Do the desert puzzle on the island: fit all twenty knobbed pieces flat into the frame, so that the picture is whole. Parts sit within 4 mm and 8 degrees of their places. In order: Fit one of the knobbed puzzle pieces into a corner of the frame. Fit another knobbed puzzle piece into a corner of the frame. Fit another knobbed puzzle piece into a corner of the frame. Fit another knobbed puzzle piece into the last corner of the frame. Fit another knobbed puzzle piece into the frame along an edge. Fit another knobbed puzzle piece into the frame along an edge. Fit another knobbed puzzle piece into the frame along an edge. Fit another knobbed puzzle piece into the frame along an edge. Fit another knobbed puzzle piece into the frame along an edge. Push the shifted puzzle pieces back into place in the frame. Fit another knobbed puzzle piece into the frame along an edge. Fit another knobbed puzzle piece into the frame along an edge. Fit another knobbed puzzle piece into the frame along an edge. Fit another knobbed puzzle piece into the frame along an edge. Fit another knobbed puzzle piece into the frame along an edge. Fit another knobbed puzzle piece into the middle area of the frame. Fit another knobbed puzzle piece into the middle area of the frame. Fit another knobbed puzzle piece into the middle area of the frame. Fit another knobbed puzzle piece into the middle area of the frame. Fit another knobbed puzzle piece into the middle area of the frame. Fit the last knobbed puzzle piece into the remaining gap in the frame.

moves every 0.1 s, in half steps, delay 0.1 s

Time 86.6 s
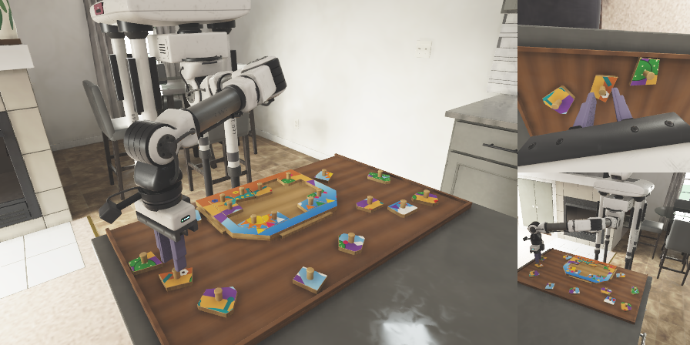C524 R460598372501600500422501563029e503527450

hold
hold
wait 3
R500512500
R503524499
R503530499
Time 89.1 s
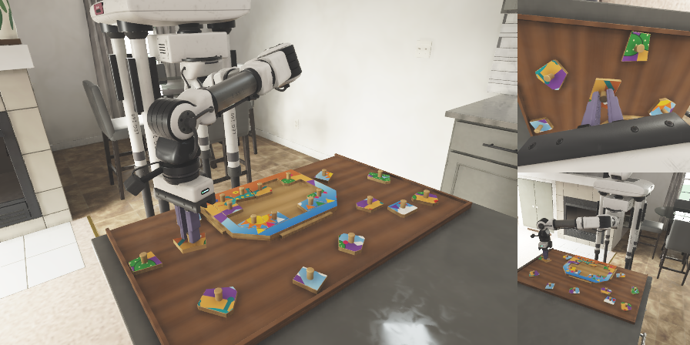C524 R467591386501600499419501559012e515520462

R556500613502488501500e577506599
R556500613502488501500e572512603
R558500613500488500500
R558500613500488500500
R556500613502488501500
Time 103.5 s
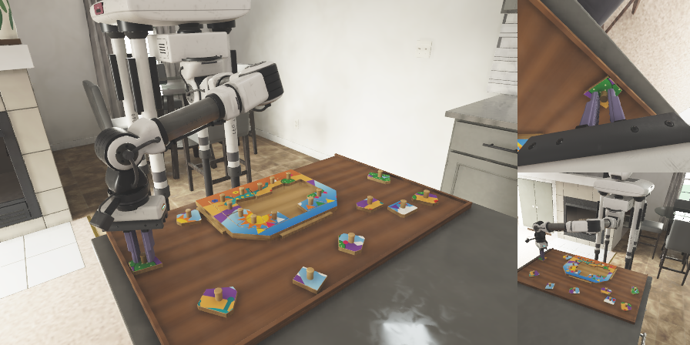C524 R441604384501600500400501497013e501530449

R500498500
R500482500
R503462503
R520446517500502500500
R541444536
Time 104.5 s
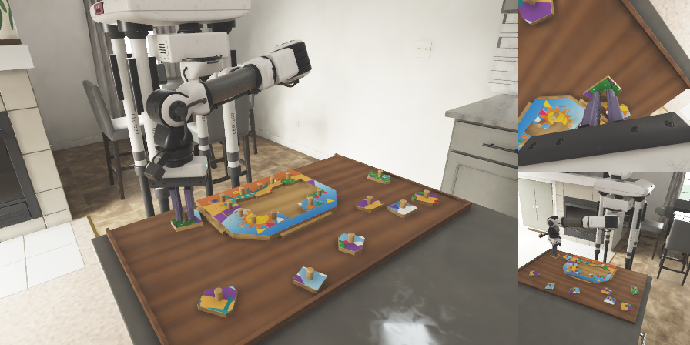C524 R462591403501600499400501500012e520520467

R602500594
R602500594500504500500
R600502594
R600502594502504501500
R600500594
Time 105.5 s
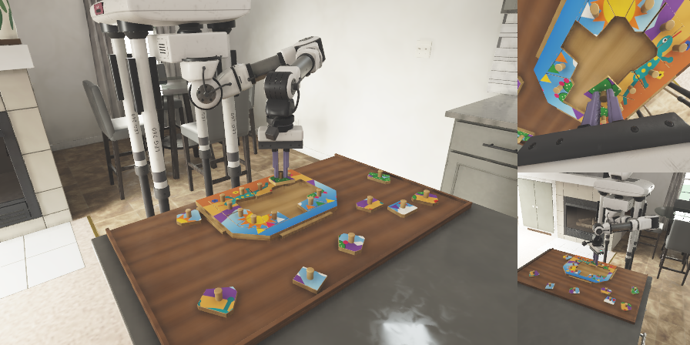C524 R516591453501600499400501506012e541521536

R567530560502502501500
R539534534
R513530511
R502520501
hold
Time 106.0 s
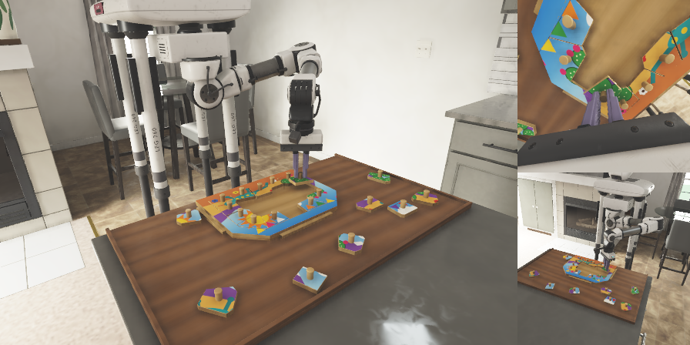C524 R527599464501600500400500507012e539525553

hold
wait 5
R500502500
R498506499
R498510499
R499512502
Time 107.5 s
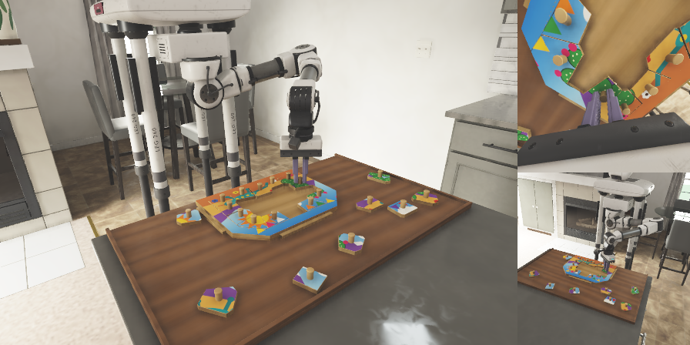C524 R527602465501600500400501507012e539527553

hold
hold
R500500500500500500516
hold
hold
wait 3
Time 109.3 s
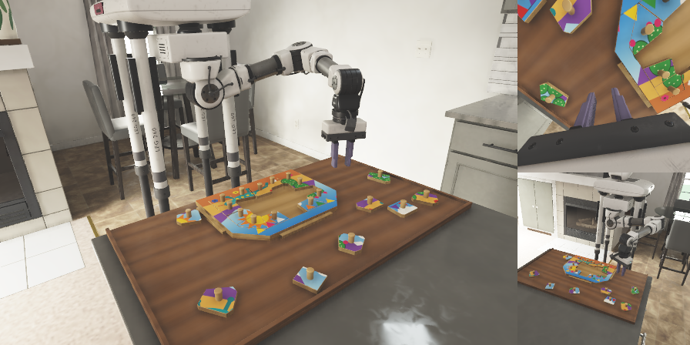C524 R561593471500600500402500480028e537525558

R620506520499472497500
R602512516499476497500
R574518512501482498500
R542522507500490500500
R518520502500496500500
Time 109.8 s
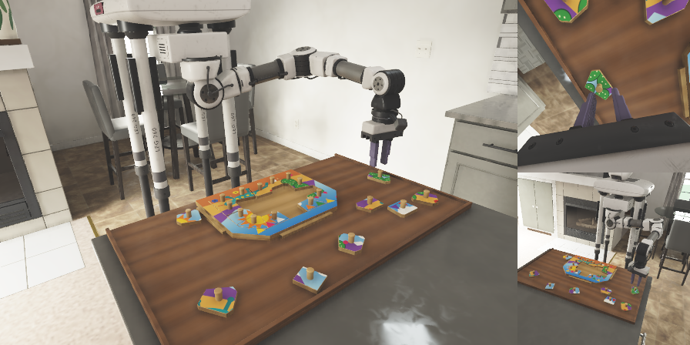C524 R587596476501600501408501460028e539529553

hold
hold
hold
hold
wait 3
R500514500
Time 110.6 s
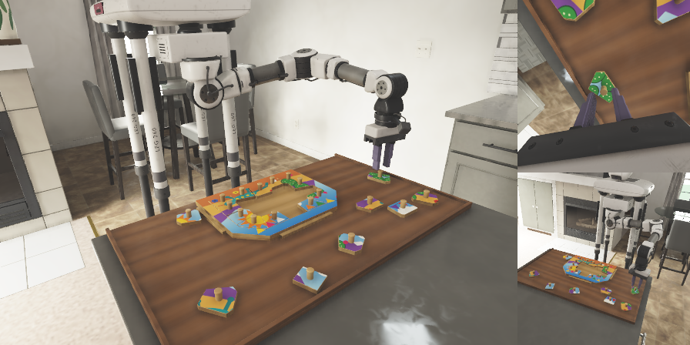C524 R588598476501600500409501459028e540530552

R500526500
R500530500
R500524500500500500479
R498514499
hold
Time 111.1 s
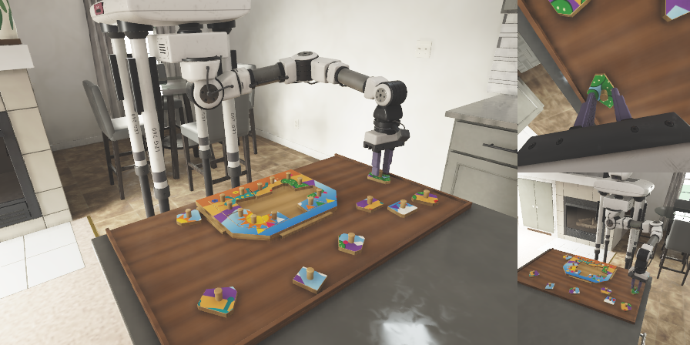C524 R588603476501600500409501459028e540533552

hold
hold
hold
R500498500
R500482500
R498462499500502500500
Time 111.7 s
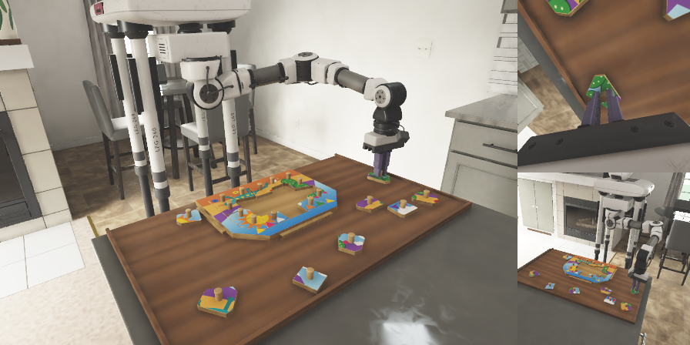C524 R588603476501600500409501459012e540533552

R487446496500514500500
R470444490500530500500
R449460481500552500500e495490509
R432478476500568500500e498500508
R425492471500576500500e498500506
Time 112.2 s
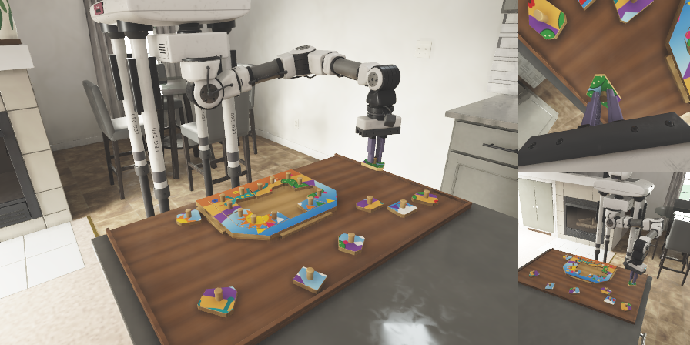C524 R580592473501600500401501486012e539528554

R425498473500578500500
R425500473500578500500
R423500471500578500500
R423500471500578500500
R423500471501578503500
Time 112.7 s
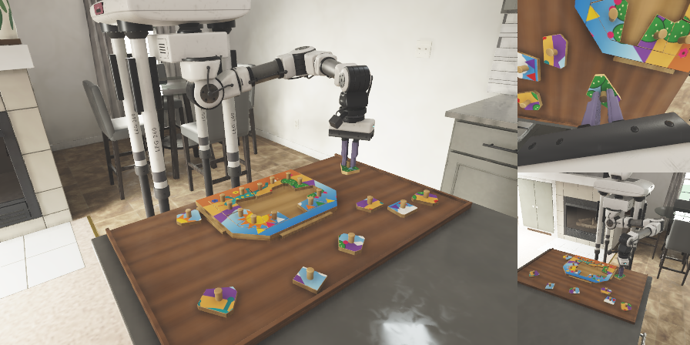C524 R560591465502600500417502556012e539528554

R423500471501578503500
R423500471500578500500
R425502473500576500500
R426506474500574500500
R440520478499562502500
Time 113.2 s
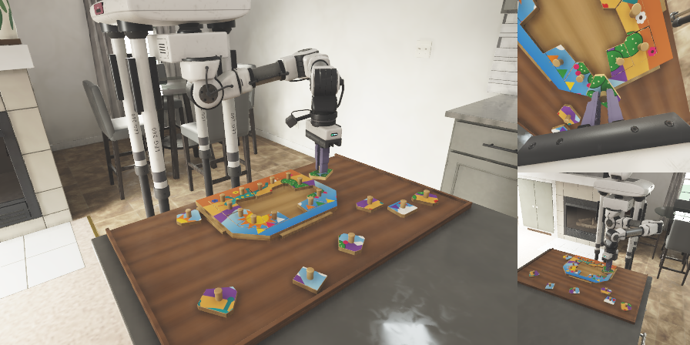C524 R539591458501600500474500597012e541530549

R455532483499548502500
R476534490500526500500
R491528495
R498516499500500500500
hold
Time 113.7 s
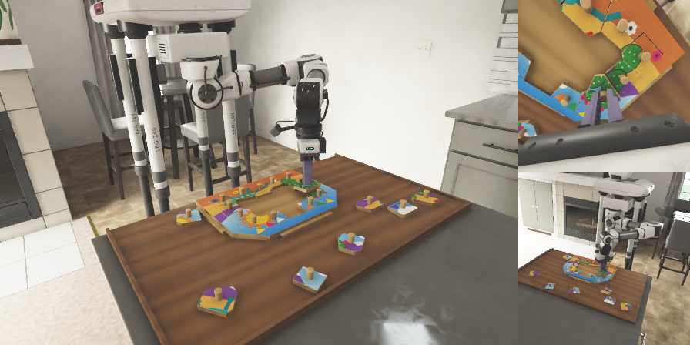C524 R531599454501600500503500600012e543534544

hold
R502500501
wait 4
R500504500
R500508500
R500510500500502500500
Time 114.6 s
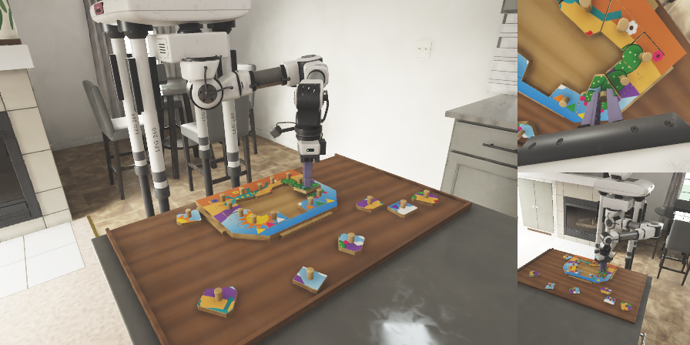C524 R531599454501600500503500600012e543535544

R502510501
R504510501
R503510503
R501508503
R502506501
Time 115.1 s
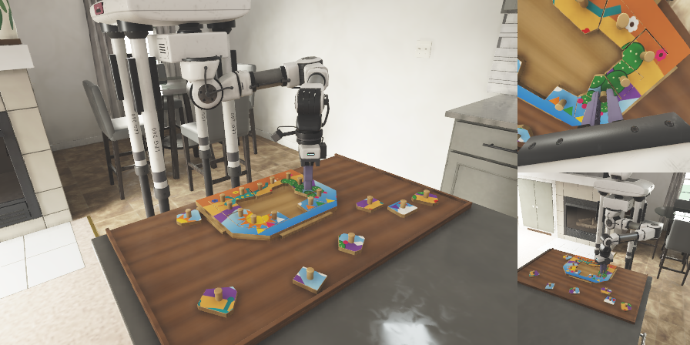C524 R531602455501600500504500600012e543536544

hold
hold
hold
R502500501500500500516
hold
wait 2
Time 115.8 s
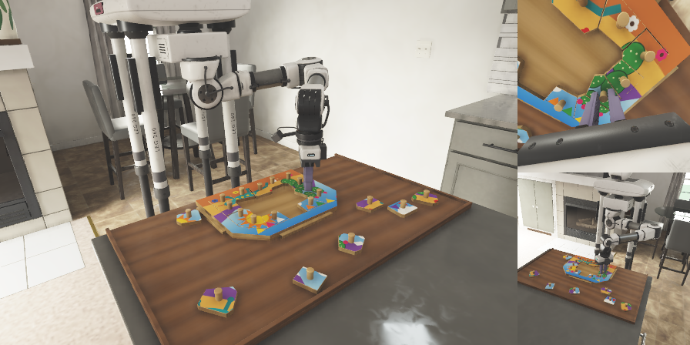C524 R532603455501600500504500600023e543536545

hold
hold
R500490500
R500470500
R515458492
R542460480
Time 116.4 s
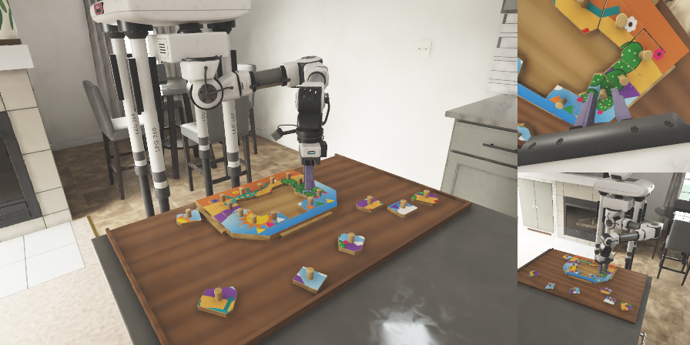C524 R532600455501600500504500600028e543535545

R574472467
R601486455500498500500
R614494447
R619498446
R619502446
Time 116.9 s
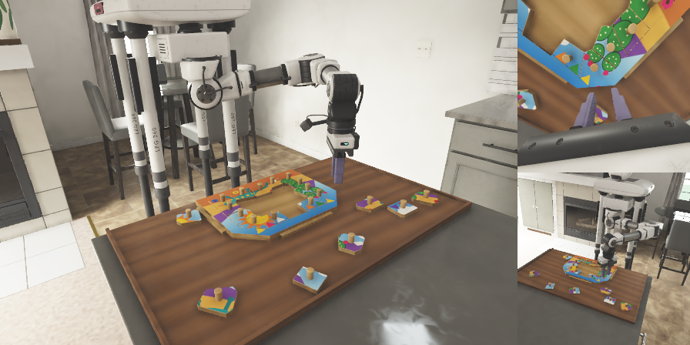C524 R553593446500600500503500600028e544533536

R619504444
R609508449
R594514457
R567518469
R537522483
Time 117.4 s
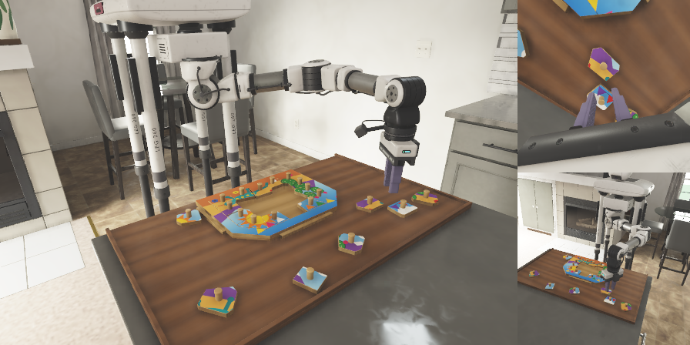C524 R582594433500600500503500600028e545537515

R517520493
R505512497
hold
R500500500
hold
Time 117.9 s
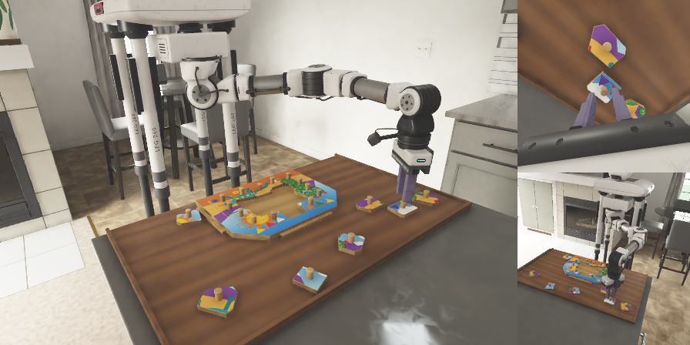C524 R587598430501600500503500600028e544539510

R500500500500498500500
R500500500
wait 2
R502512501
R502524501
R503530499
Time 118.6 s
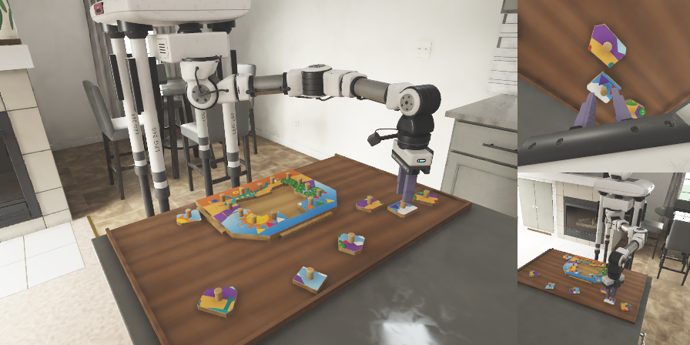C524 R587598430501600500502500600028e544539510

R501524498500500500479
R500514500
hold
hold
hold
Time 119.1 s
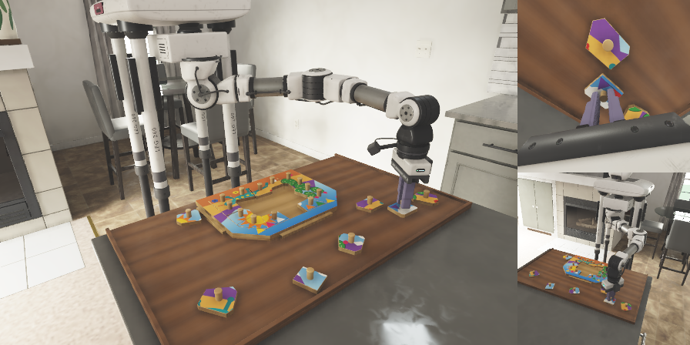C524 R588603430501600500502500600013e544542510

hold
R500498500
R500482500
R498462499500498500500
R487446500500484500500
R473442500500464500500
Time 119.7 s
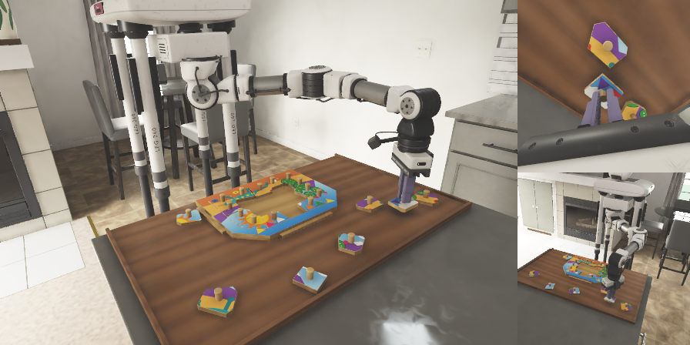C524 R587598430501600500500500600012e544540510

R456458500500442500500
R443480500500426500500
R437494499499418502500
R437498499499414502500
R435500498499414502500
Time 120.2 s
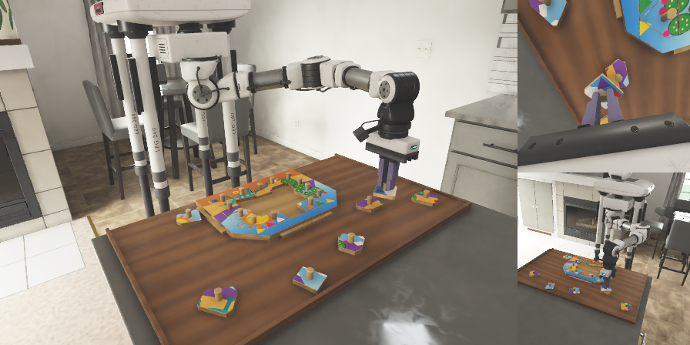C524 R574591430502600500443501582012e544533515

R437500499502414501500e499494515
R437500499502416501500e499492508
R438500497500416500500
R438500497500414500500
R435500498499414502500
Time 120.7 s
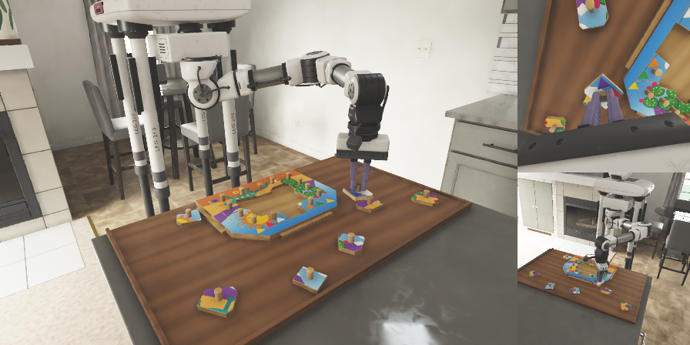C524 R557591429502600500402502518012e544530519

R435500498499414502500
R437500499500416500500
R437500499502416501500
R437500499500414500500
R437500499500414500500
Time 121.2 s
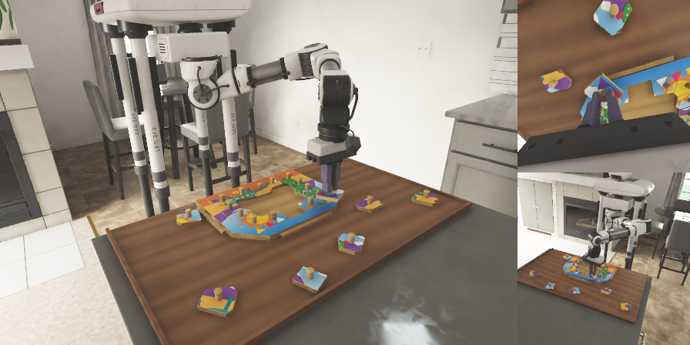C524 R540591429501600500418501443012e543525519

R435502498500416500500
R437502499500416500500
R438506497500416500500
R446516499499426502500
R458528499499442502500
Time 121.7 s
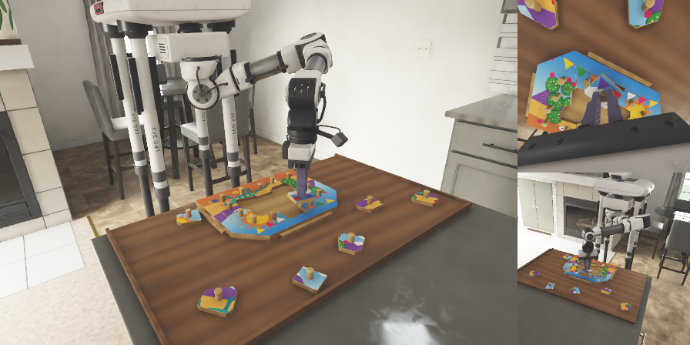C524 R523592428501600500480500402012e541518515

R477534499500466500500e502512488
R492532499
R498520499
hold
hold
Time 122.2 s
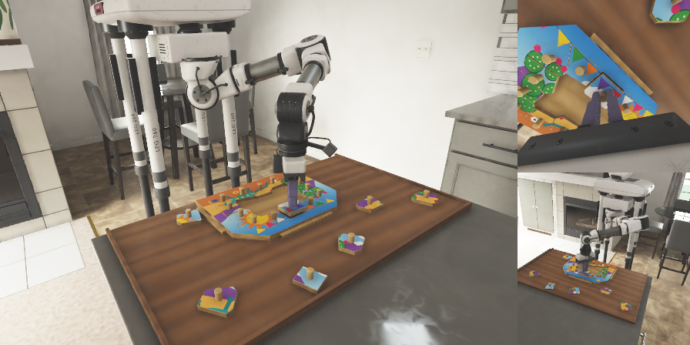C524 R519599428501600500501500400012e541519513

hold
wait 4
R500502500500498500500
R500506500
R500508500
R500510500
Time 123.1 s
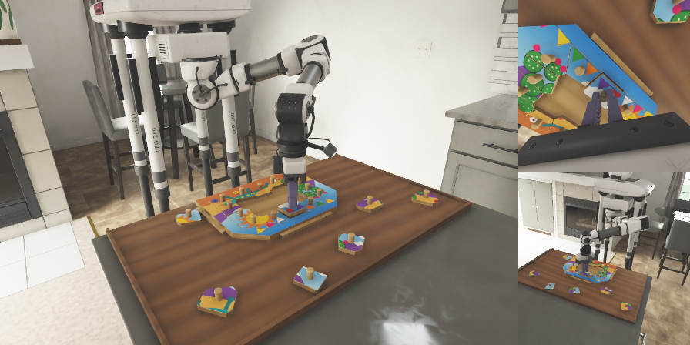C524 R519600428501600500502500400012e541519513

R500510500
R501510498
R503508499
R503506499
hold
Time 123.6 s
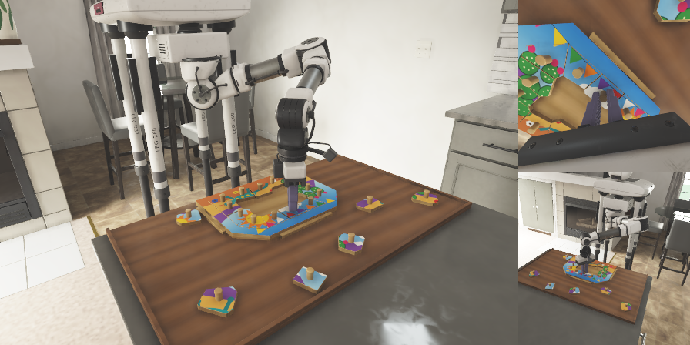C524 R519602428501600500502500400012e541521512

hold
hold
R500500500500500500517
hold
hold
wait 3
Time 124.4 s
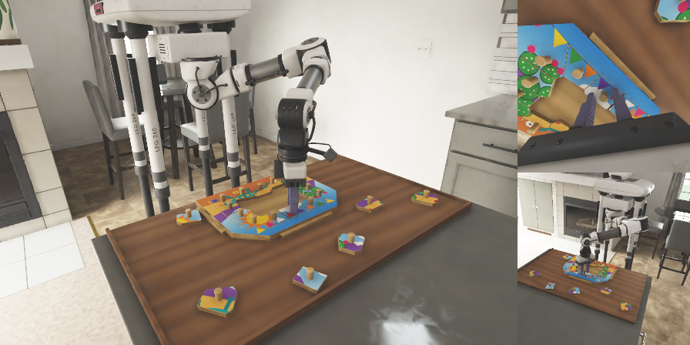C524 R519602428501600500502500400029e541521512

R500490500
R500470500
R490460484500498500500
R474462456500494500500
R458474421500490500500
R446486396500488500500
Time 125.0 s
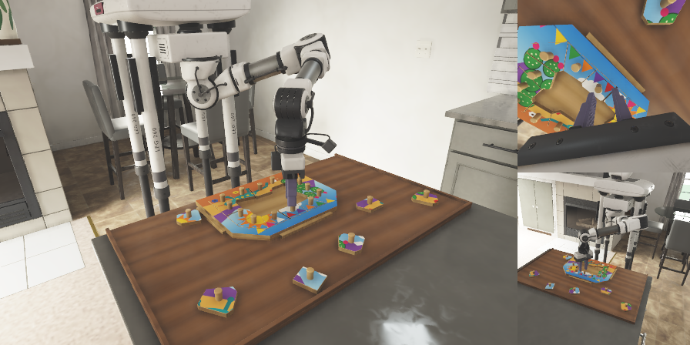C524 R517595423501600500504500400029e540518509

R437496385500486500500
R433500382500486500500
R434500380500486500500
R434500380500486500500
R434502380498486499500
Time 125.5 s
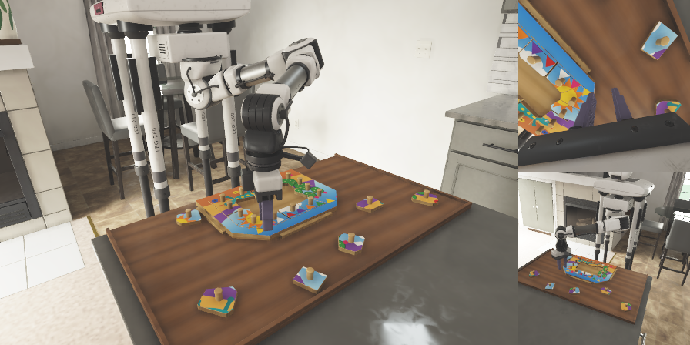C524 R501593393501600501516500401029e528520478

R436504380498486499500
R440508388498486499500
R449514405500488500500
R462520431498490499500
R479524460
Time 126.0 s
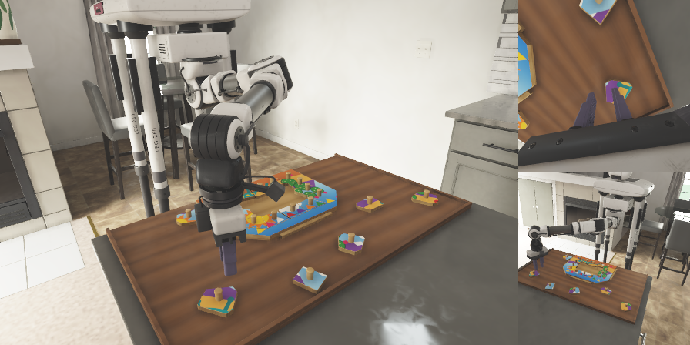C524 R484594363501600501528500404029e504529451

R495520482
hold
hold
R500500500
hold
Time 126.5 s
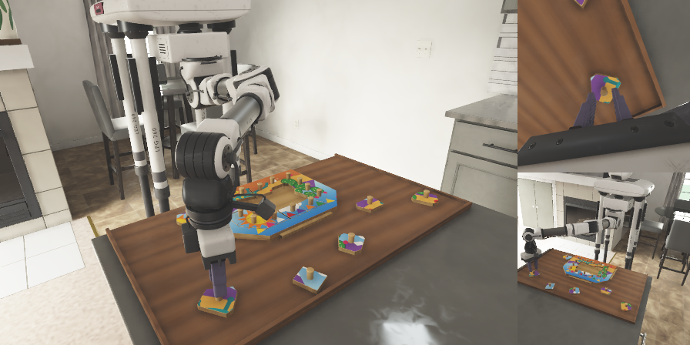C524 R482598358501600500530499405029e499532447

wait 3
R500512500
R500522500
R499526497
R499522497500500500478
R500514500
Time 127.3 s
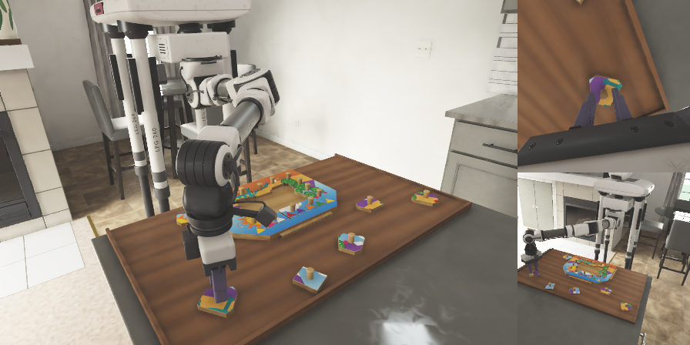C524 R482601358501600499530499405029e499534446

hold
hold
R500500500
hold
R500498500
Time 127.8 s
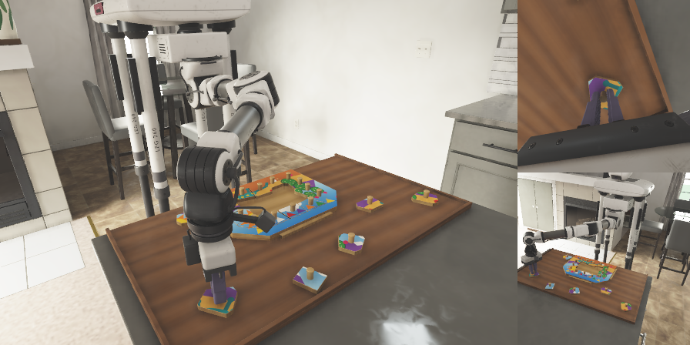C524 R482603358501600499530499405012e498535446

R500482500
R499462502500502500500
R503446518500514500500
R507442538500532500500
R511456564502556501500
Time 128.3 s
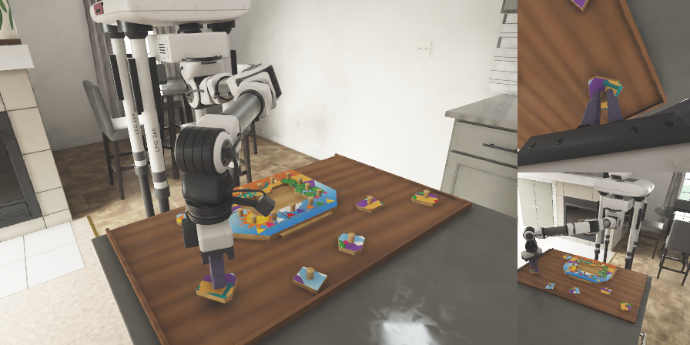C524 R482595360501600499523499403012e500531448

R511478583501572503500
R511492594501580503500
R513498597499582502500
R513500595500582500500
R511500594502582501500
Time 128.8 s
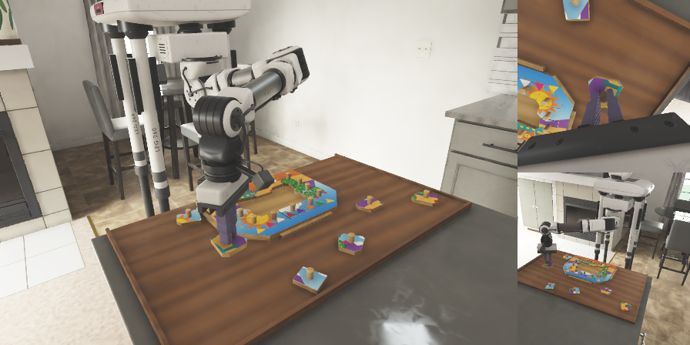C524 R485591383501600499457500410012e518523464

R511500596502582501500e555504570
R513502597500582500500
R513502595500582500500
R511500594502582501500
R511500594502582501500
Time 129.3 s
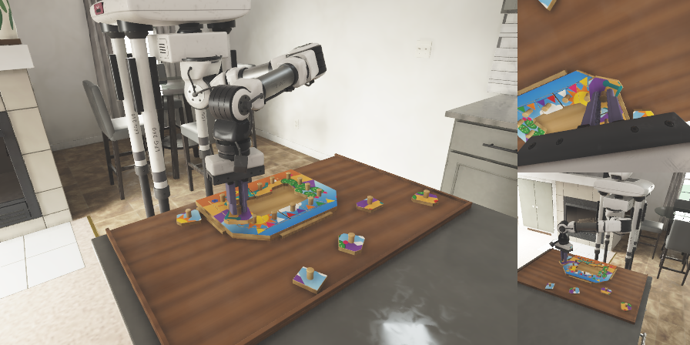C524 R488591408501600499407501464012e532523484

R513502595502582501500
R513502595500582500500
R512506592500580500500
R510518579502568501500
R508530559502552501500
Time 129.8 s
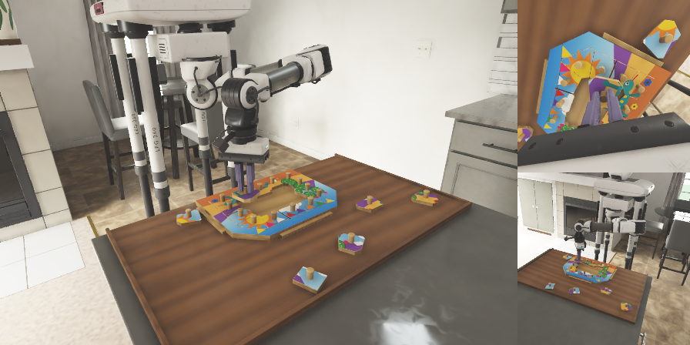C524 R491592433501600499407502537012e541525506

R504536533502530501500
R503532511
R502518501500502500500
R500506500
hold
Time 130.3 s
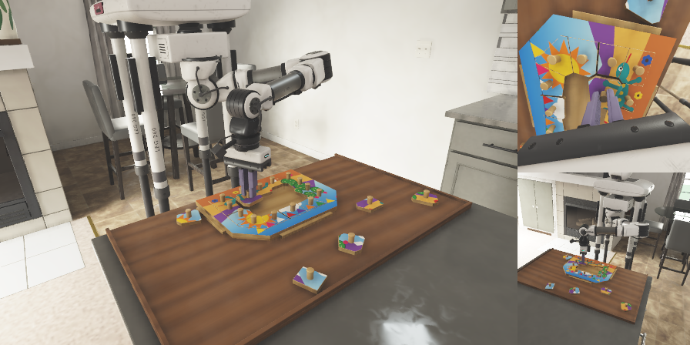C524 R492599439501600500416501554012e543530513

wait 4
R499502497
R499504497500498500500
R501506498
R501510498
R500512500
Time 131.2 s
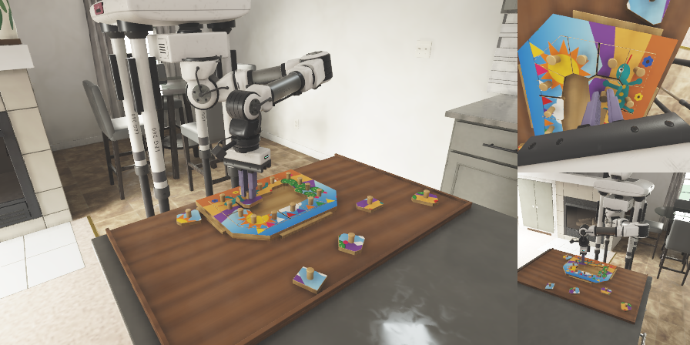C524 R492600439501600500415501553012e543530513

R497510501
R497508501
R497508501
R497506501
hold
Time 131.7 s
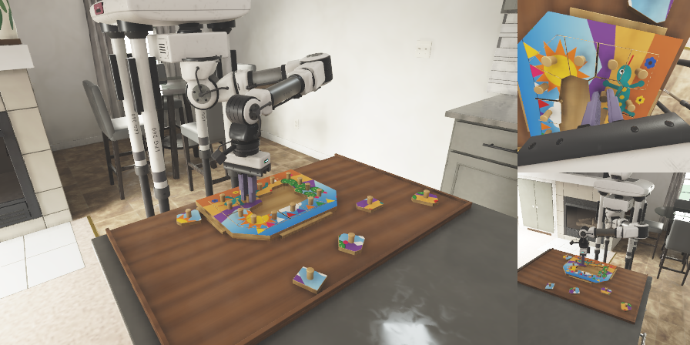C524 R491602439501600500415501553012e544531512

hold
hold
R500500500500500500516
hold
hold
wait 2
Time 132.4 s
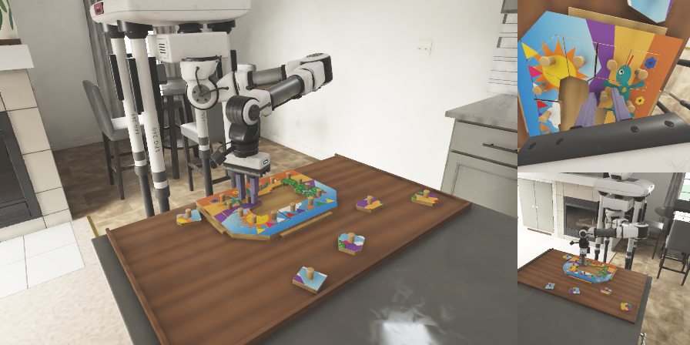C524 R491603440501600500415501553028e544531512

hold
R500490500
R500470500
R489460496500494500500
R464462488500484500500
R434472476500472500500
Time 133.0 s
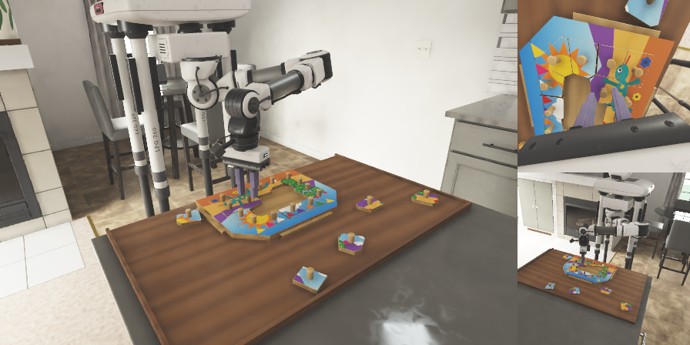C524 R490597439501600499414501551028e543528512

R412484467500460500500
R397496462500454500500
R395502462500452500500
R404506467500456500500e457494406
R423512473499464502500
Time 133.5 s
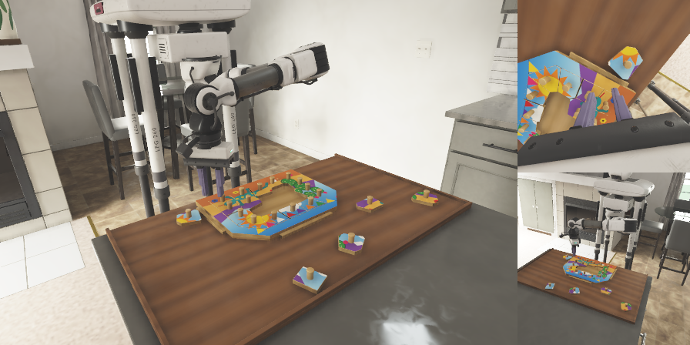C524 R467594431501600500402501518028e535522489

R447518481499476502500
R471520491500488500500
R489516496
hold
hold
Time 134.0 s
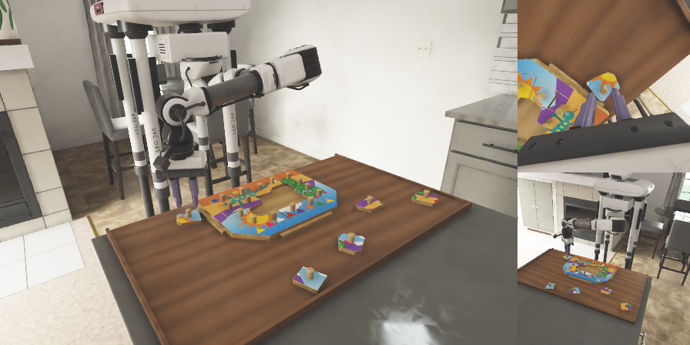C524 R455598426501600500400501499028e528523476

hold
hold
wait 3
R500514500
R500526500
R500530500
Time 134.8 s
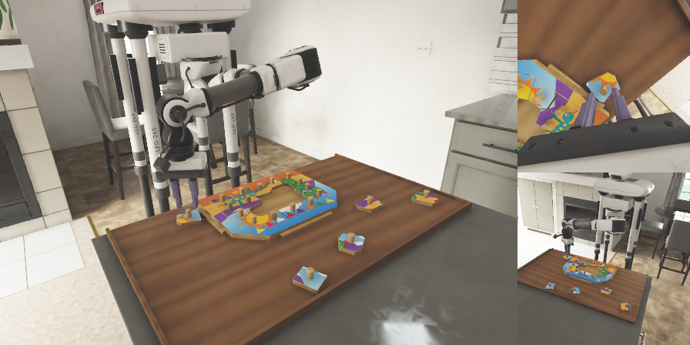C524 R455599426501600499400501499028e528524476

R501524498500498500479
R500514500
hold
hold
hold
